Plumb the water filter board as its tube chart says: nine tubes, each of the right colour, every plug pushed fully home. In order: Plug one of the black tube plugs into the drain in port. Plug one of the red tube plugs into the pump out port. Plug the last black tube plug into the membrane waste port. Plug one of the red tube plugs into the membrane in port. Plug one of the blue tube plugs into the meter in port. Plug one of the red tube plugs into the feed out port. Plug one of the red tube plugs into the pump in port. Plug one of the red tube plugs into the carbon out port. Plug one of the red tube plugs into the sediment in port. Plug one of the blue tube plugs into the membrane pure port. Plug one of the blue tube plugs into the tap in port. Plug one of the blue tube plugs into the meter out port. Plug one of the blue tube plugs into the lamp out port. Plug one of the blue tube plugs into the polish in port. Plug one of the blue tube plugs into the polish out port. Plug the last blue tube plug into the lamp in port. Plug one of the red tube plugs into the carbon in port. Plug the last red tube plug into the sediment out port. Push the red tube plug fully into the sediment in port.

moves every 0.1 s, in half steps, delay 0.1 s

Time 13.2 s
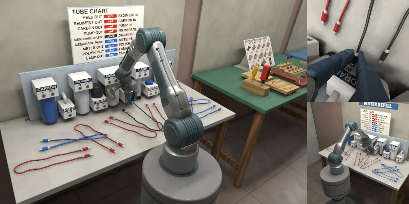C529 R472686585516593533424532443012e500562503

R489494520
hold
R495494512
hold
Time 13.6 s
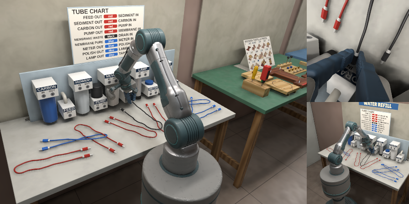C529 R471687586515593533424533444012e499564504

hold
hold
hold
hold
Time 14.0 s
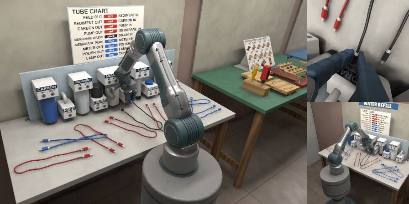C529 R471687586515593534424533444012e499564504

hold
hold
hold
hold
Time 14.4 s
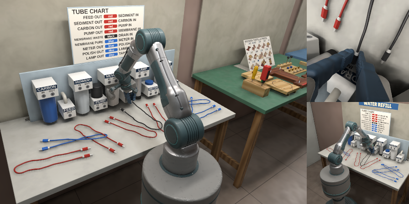C529 R471687586515593534424533444012e499563504

hold
hold
hold
hold
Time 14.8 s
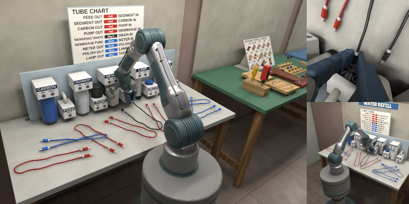C529 R471686586514593534424533444012e499564504

hold
hold
hold
hold
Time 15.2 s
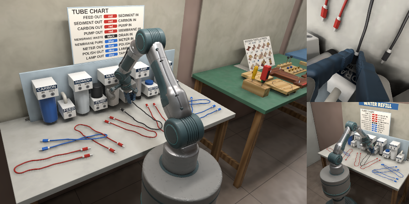C529 R471686586515593534424533444012e500563504

hold
hold
hold
hold
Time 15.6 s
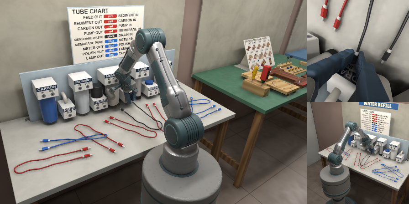C529 R471686586514593535424533444012e500563504

R499496504
R501498502
R502498499
R502498499497500497510
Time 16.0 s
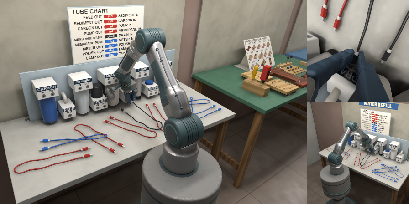C529 R471686586514593534424533444012e500563504

hold
hold
R502498499498502499500
R503496497
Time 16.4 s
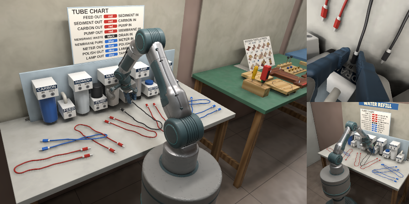C529 R471686586515593534424533444022e499563504

R510482485
R516468469496498501500
R518462443492492508500
R509470425486484516510
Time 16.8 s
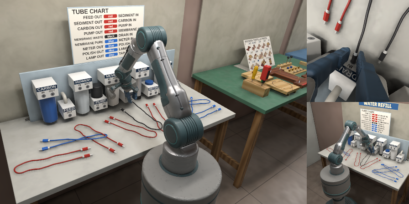C529 R472683583514593533424531443022e501560501

R474484410476474527500
R436494401468466534500
R410500402462462537500
R400504407460460536500
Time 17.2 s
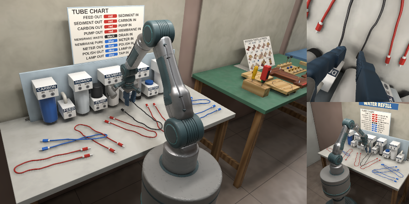C529 R466680564491598517433507426032e507552494

R403514410459462534500
R414524417460466529500
R441534443472476520500
R471538470486488510500
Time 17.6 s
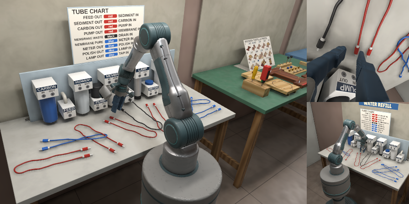C529 R450683549473596490453478415032e504556497

R493524489
R499508496
hold
R501498498
hold
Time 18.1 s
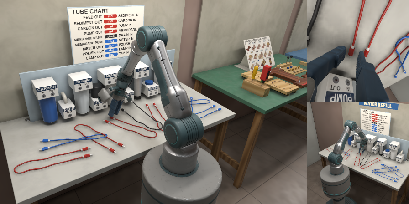C529 R446689545470594482458470414032e501560501

R504500501500500500485
R508506506
R510514508
R507520504
R504520501
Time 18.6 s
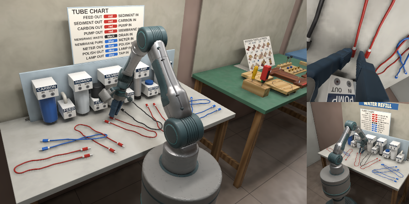C529 R447690546470594482459470414017e501561502

R501518498
R501516498
R499514498
R500510500
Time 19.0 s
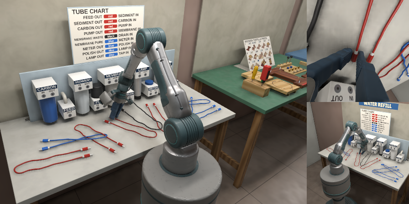C529 R447695546470594482458470414017e500563504

hold
hold
R502504499500500500492
hold
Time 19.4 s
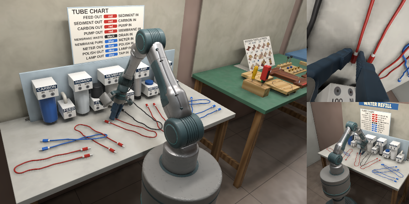C529 R447695547470594482458470414017e500564505

hold
hold
hold
hold
R502478499506504498500
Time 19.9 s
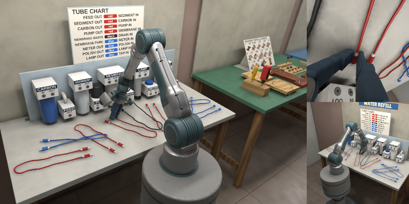C529 R447695547470594482458470414012e500564505

R502456499513510494490
R501446498525520487500
R505456495537528478500
R502466493540530473500
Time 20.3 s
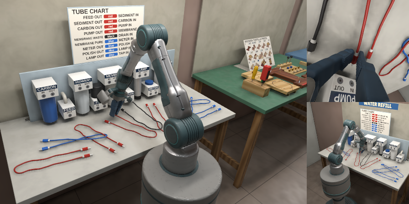C529 R447688547475597496449483416012e501558498

R499476490536528474500
R499484490533526475500
R497490495532528473500
R488498509534530466500
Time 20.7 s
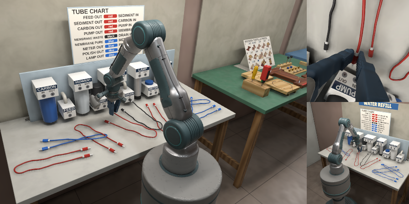C529 R447684545494597523433514427012e498552485

R478506527534530466500
R472514541523520477500
R473512545510510491500
R485506529
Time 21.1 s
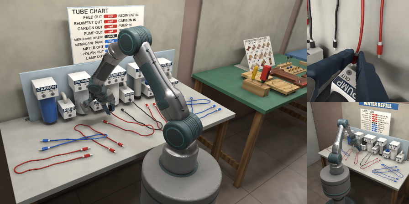C529 R442686551517590540427539444012e485558484

hold
hold
hold
R502498499
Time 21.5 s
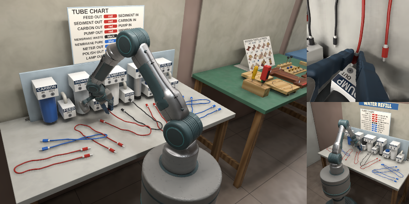C529 R441687553517590540426539445012e483561486

hold
hold
R504498501
hold
